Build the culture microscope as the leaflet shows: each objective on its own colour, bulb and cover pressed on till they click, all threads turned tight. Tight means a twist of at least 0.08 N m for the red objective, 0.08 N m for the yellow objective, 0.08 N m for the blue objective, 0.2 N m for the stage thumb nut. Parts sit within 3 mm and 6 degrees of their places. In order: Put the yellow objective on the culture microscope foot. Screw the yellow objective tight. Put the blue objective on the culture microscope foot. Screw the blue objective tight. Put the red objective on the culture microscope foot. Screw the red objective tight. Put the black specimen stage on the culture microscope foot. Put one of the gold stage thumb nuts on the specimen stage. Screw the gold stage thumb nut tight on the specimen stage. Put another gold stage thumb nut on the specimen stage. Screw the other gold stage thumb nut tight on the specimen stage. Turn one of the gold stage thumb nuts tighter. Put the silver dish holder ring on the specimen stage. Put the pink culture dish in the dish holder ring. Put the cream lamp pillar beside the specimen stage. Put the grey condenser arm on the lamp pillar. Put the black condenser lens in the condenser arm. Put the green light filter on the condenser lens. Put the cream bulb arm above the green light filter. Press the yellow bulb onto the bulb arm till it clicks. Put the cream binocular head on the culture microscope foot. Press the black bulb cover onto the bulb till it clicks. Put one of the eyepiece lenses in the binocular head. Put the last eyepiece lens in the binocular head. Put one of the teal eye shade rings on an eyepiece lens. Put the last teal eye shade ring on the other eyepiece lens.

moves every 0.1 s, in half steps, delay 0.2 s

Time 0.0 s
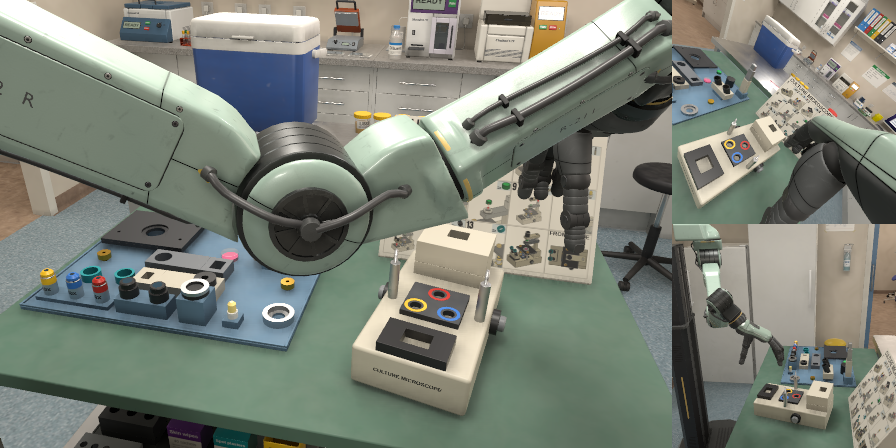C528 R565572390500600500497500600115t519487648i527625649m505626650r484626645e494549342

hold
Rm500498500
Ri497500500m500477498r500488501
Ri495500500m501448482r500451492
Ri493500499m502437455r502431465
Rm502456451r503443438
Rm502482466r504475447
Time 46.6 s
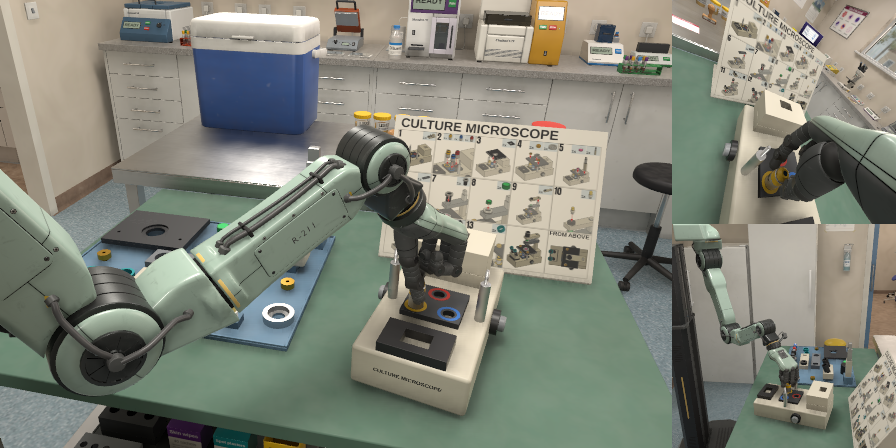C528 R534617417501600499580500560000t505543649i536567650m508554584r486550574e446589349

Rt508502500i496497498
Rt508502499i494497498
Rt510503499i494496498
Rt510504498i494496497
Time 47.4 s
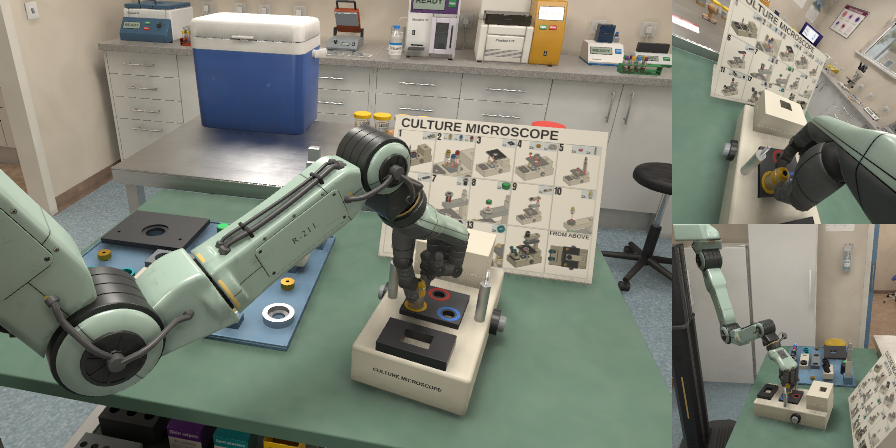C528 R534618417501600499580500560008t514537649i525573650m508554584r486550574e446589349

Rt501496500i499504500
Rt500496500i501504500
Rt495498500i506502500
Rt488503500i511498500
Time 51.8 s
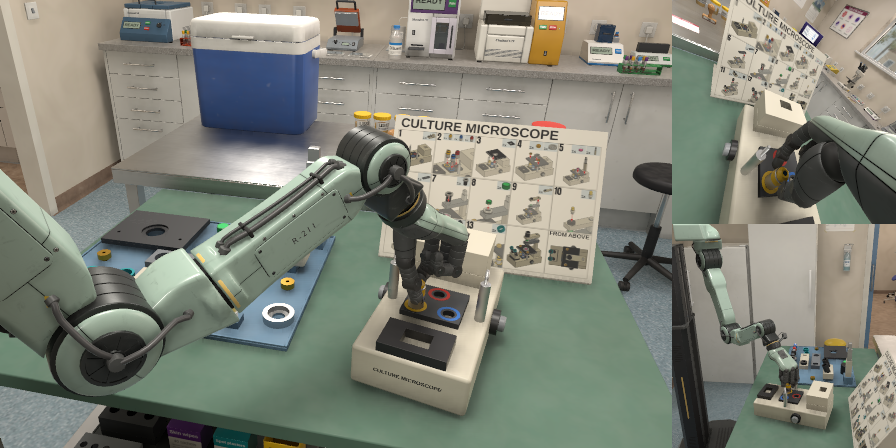C528 R534618417501600499580500560005t507539649i534571650m508554584r486550574e446589349

Rt512496500i489504500
Rt499501500i501500500
Rt501501500i498502500m500499503r500499502
Rt503500500i496502500m500499505r501498505
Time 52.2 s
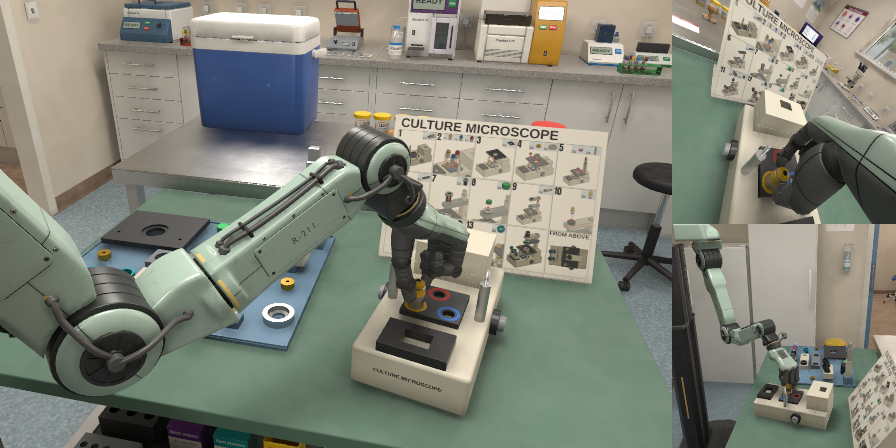C528 R534617417501600499580500560014t516532649i525577650m508554584r486550574e446589349

Rt506499500m500499505
Rt503507500i497497500r500499503
Rt501507500i499495500r500500501
Rt501503500i500494500
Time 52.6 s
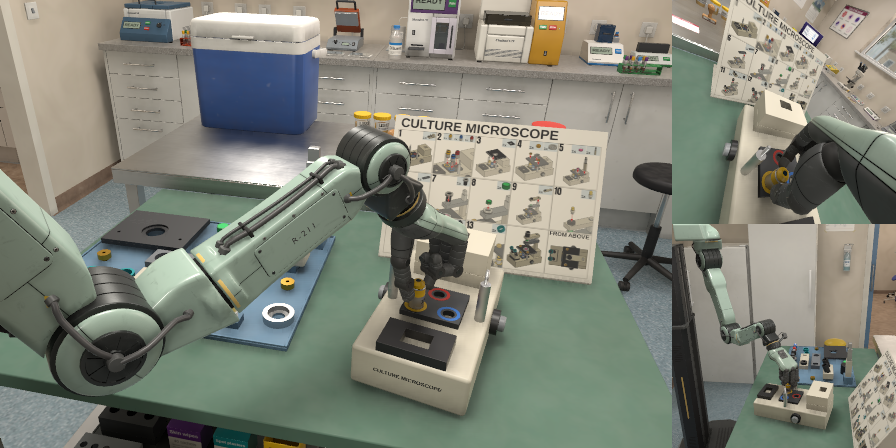C528 R534617417501600499580500560014t518533649i522579650m508553589r487549578e446589349

Rt500500499i500494500
Rt500506499i500497499
Rt501511498i501494498m500500498r500500498
Rt502516496i502491496m500499496r500500496
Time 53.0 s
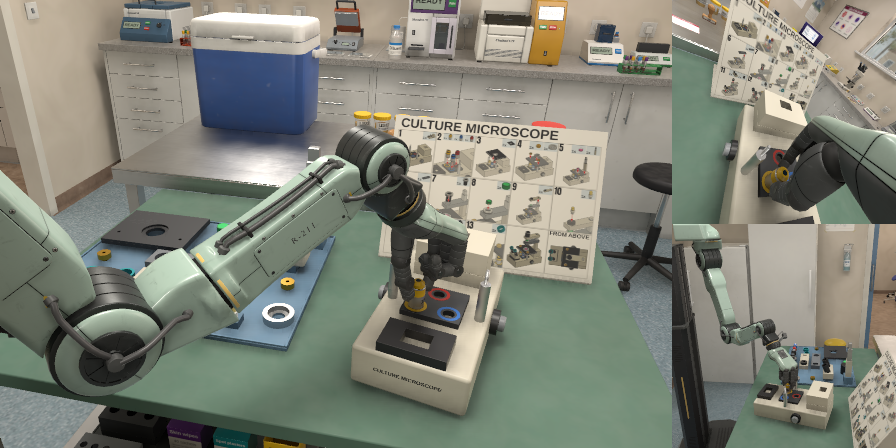C528 R534617417501600499580500560010t519535649i521575651m508553590r487548579e446589349

Ri502489497
Rt501514496m500500496r500500497
Rm500500496r500500497
Rm500500496r500500497
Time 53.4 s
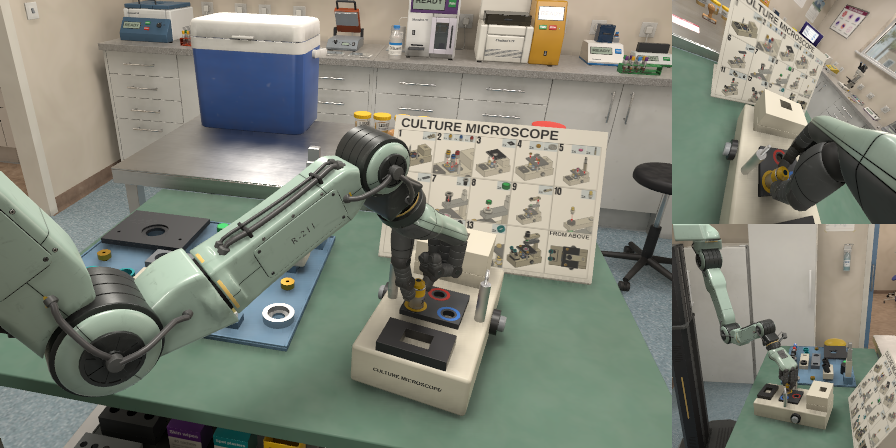C528 R534618417501600499580500560007t519537649i521575650m508552586r487549576e446589349

Rm500500496r500501497
Rm500500496r500501497
hold
Rm500500497r500501497
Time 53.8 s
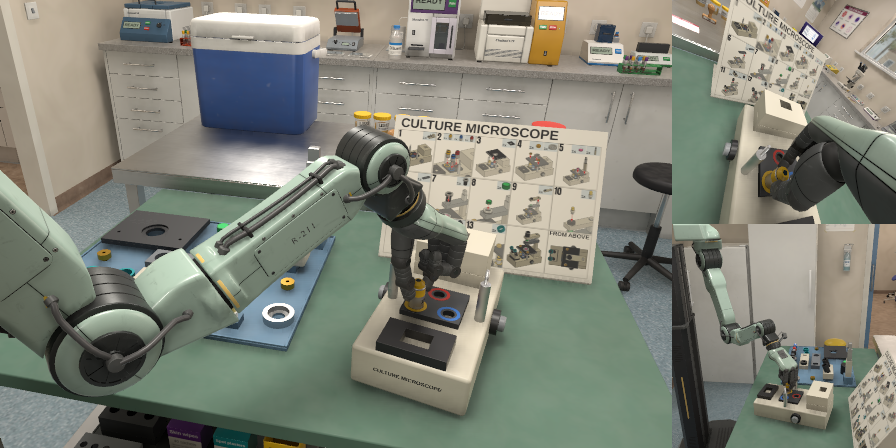C528 R534617417501600499580500560007t519537649i521574650m508552581r487549572e446589349

hold
Rm500501498r500501498
hold
hold
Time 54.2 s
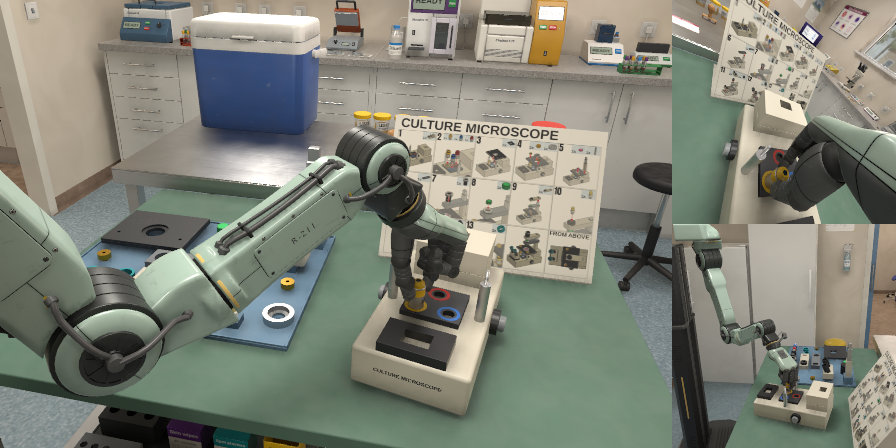C528 R534617417501600499580500560007t519537649i521574650m508552577r487550569e446589349

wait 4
Rt501506498i501494498m500500501r500500501
Rt500496500i500504500m500500503r500499502
Rt498496500i502505500m500500504r500499503
Rt492498500i507503500r500499503
Rt487504500i512497500m500500503r500500503
Rt485508500i513492500
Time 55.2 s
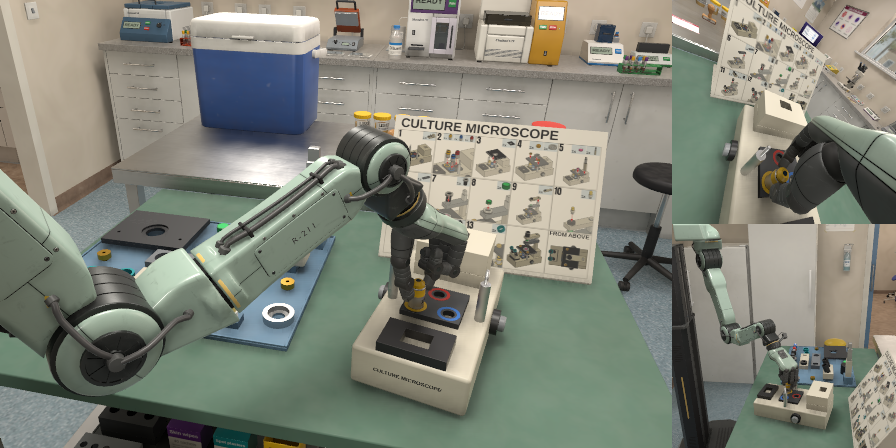C528 R534617417501600499580500560013t518533649i523578650m508553580r487550570e446589349

Rt491509500i509492500m500500502r500500502
Rt499509500i501491499
Rt507511499i495489497m500500501
Rt510512499i493488497m500500501r500500501
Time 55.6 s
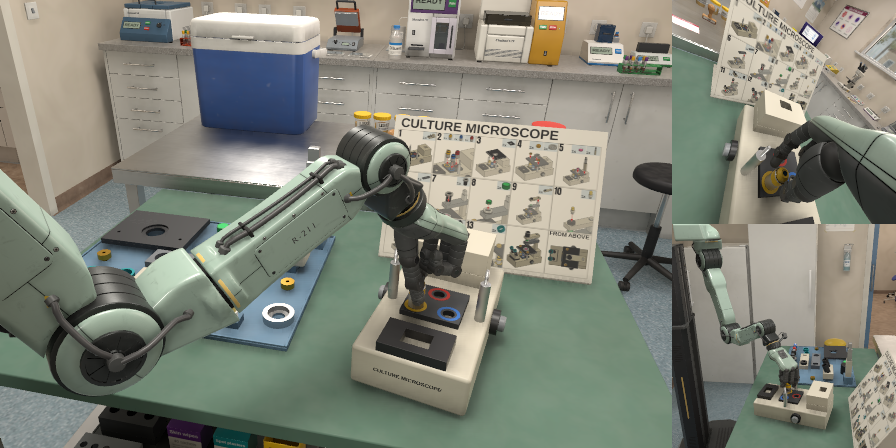C528 R534617417501600499580500560002t502541649i538570650m508553582r487550573e446589349

Rt511507500i495492498
Rt511506499m500500501
Rt512506499i495493497
Rt513507498i494492496
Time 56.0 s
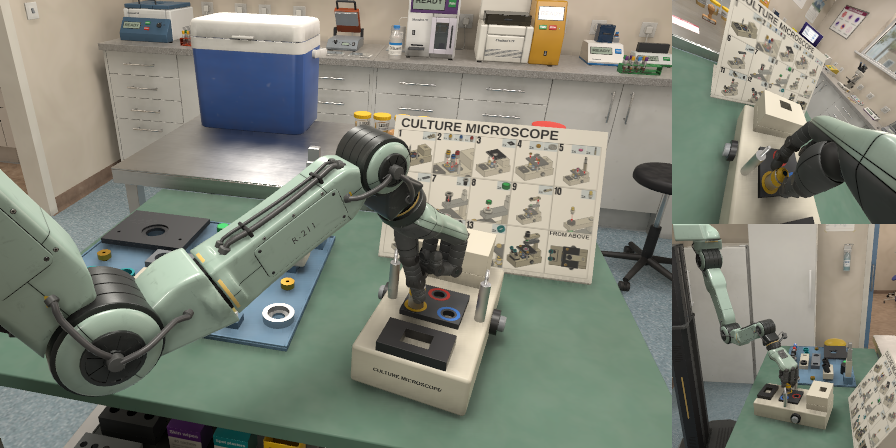C528 R534617417501600500580500560000t505543650i534567651m508553584r487550574e446589349

Rt513508498i493492496r500500501
Rt513510497i494491496
Rt512511496i494490496
Rt512513496i496489496m500500501
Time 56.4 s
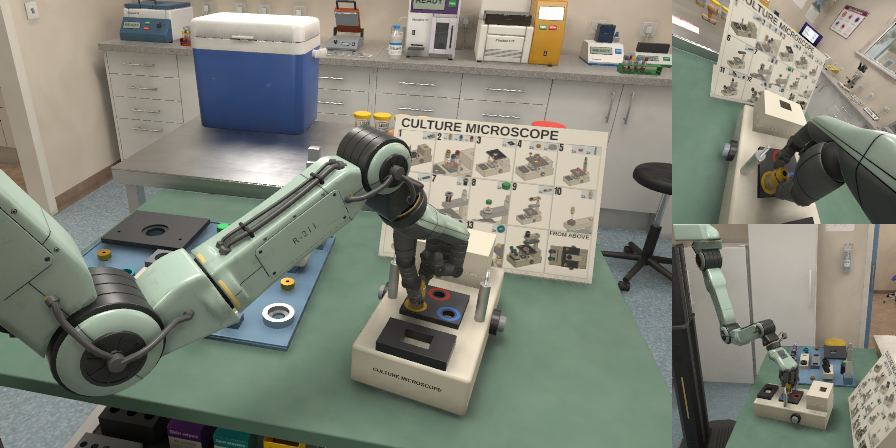C528 R534617417501600500580500560005t511538650i528571651m508553584r487550575e446589349

hold
Rt504500500i498502500
Rt502497500i498505500
Rt501496500i499505500
